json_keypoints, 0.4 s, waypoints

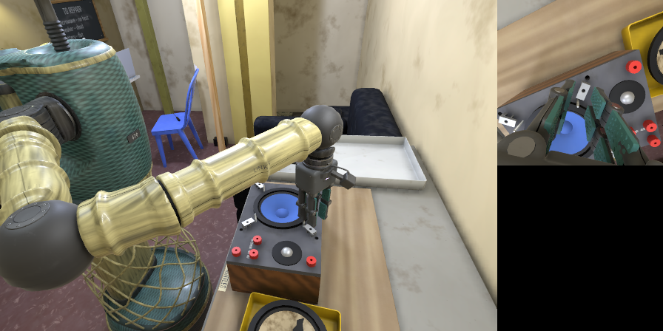R 813 -150 1064, -1 0 -100, -57 -82 1, 27. Base. Camera 854 -664 1551, -30 78 -56, 95 30 -8
{"arm": {"points": [814.3, -149.3, 1183.8, 826.1, -130.6, 1063.5, 799.2, -169.2, 1064.1]}, "base": [0.0, 0.0, 0.000]}

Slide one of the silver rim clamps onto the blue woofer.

{"arm": {"points": [825.9, -168.3, 1172.5, 840.2, -150.2, 1052.4, 810.1, -186.3, 1052.6]}}
